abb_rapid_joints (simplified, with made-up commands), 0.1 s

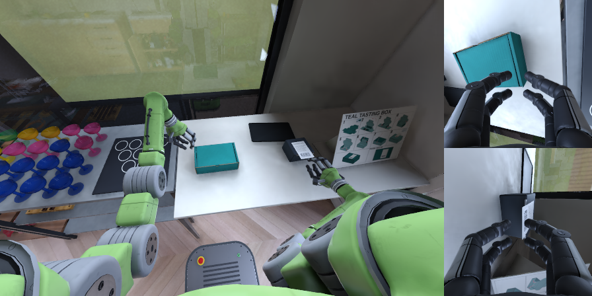R joints 67 -14 34 79 91 -90 -47, 455 -516 839, 93 5 -38, 37 2 93, 22, tips 18 -19 147, 18 19 147, -18 19 147, -18 -19 147. L joints -1 26 49 34 81 -148 -35, 607 102 899, -8 -33 -94, 23 91 -34, 20, tips 18 18 146, 18 -18 147, -18 -18 147, -18 18 147. Torso joints 641. Base. Head -7 52. Camera 108 -10 1481, 61 -7 -79, -12 -99 0
T_ROB_R: MoveAbsJ [66.8,-13.9,34.2,79.4,90.7,-89.9,-46.7], v10, fine, tool0;
T_ROB_R: g_MoveTo 21.7;
T_ROB_R: Set_thumb [18.3,-18.8,146.5];
T_ROB_R: Set_index [18.4,18.9,146.8];
T_ROB_R: Set_middle [-18.4,18.7,146.7];
T_ROB_R: Set_ring [-18.4,-19.0,146.6];
T_ROB_L: MoveAbsJ [-1.1,26.3,49.0,34.1,81.2,-147.7,-35.4], v10, fine, tool0;
T_ROB_L: g_MoveTo 20.2;
T_ROB_L: Set_thumb [18.3,17.9,146.1];
T_ROB_L: Set_index [18.4,-18.3,146.5];
T_ROB_L: Set_middle [-18.4,-17.8,146.7];
T_ROB_L: Set_ring [-18.4,17.8,146.7];
Set_torso [641.3];
Set_base [0.0,0.0,0.0];
Set_head [-6.8,51.7];

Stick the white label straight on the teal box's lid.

T_ROB_R: MoveAbsJ [65.9,-13.6,34.0,79.2,90.0,-88.8,-46.8], v40, fine, tool0;
T_ROB_R: g_MoveTo 20.3;
T_ROB_R: Set_thumb [18.3,-16.8,146.5];
T_ROB_R: Set_index [18.4,16.6,146.8];
T_ROB_R: Set_middle [-18.4,16.3,146.8];
T_ROB_R: Set_ring [-18.4,-17.1,146.6];
T_ROB_L: g_MoveTo 20.1;
T_ROB_L: Set_index [18.4,-18.2,146.5];
T_ROB_L: Set_middle [-18.4,-18.3,146.6];
T_ROB_L: Set_ring [-18.4,18.0,146.3];
Set_base [0.1,0.0,0.0];
Set_head [-6.7,51.7];
